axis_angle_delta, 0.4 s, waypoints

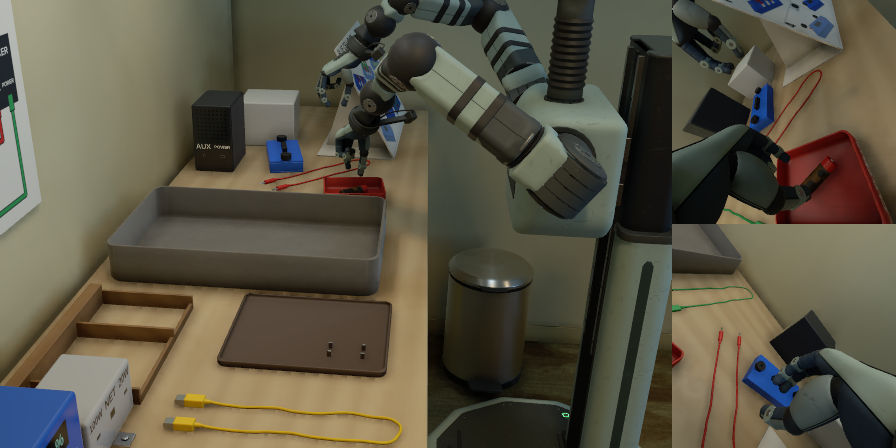R 499 -330 169, -1 1 -100, 100 6 -1, 24, tips 13 21 104, 20 58 106, 5 58 106, -8 34 55. L 439 -174 70, -1 0 -100, -63 78 0, 21, tips 12 -16 105, 12 -62 105, 5 -36 61, -8 -34 56. Base. Camera 289 1391 630, 11 -91 -40, -99 -12 1

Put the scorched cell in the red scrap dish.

right position: 0.0 0.0 0.0; gripper: 2.5; thumb: 0.0 0.0 0.0; index: 0.0 0.0 0.0; middle: 0.0 0.0 0.0; ring: 0.0 0.0 -0.1
left position: 0.0 0.0 4.3; rotation: 0.69 0.66 0.29 0.1; gripper: 1.8; thumb: 0.0 -0.2 0.0; index: 0.0 0.2 0.0; middle: 0.0 0.0 0.1; ring: 0.0 0.0 0.0
base: 0.0 0.0 0.0
